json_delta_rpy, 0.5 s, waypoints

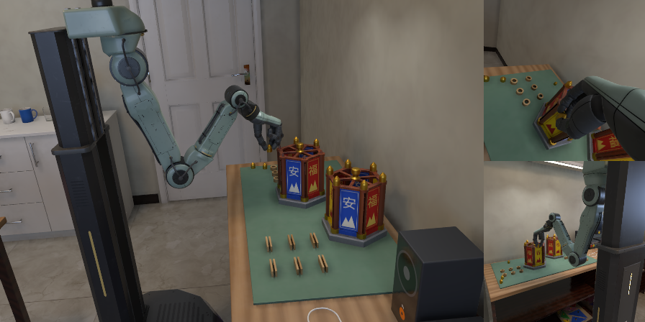R 529 144 234, 5 4 -100, 90 44 6, 11, tips 21 42 148, 30 72 149, 7 73 149, -14 52 67. Base. Camera 394 -1309 774, 2 93 -38, 100 -5 -7

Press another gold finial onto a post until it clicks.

{"arm": {"position": {"x": 47.0, "y": -50.8, "z": 22.2}, "rotation": {"roll": -0.4, "pitch": -0.1, "yaw": -13.6}, "grip": 0.00, "thumb": {"thumb_x": 1.0, "thumb_y": 26.0, "thumb_z": -11.0}, "index": {"index_x": -1.6, "index_y": -12.4, "index_z": -4.4}, "middle": {"middle_x": -0.4, "middle_y": -14.3, "middle_z": -6.3}, "ring": {"ring_x": 0.0, "ring_y": -0.2, "ring_z": -0.2}}}
